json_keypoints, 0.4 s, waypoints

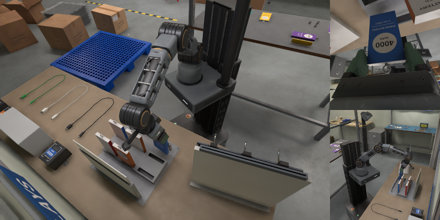R 460 308 196, -33 -11 -94, 30 -95 0, 77. Base. Camera 596 670 786, -29 -57 -77, -84 53 -7
{"arm": {"points": [499.2, 320.4, 308.5, 445.7, 354.0, 195.5, 474.7, 261.1, 196.0]}, "base": [0.0, 0.0, 0.000]}

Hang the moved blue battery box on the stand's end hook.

{"arm": {"points": [438.4, 352.5, 358.9, 416.2, 383.7, 235.5, 409.2, 289.4, 250.0]}}
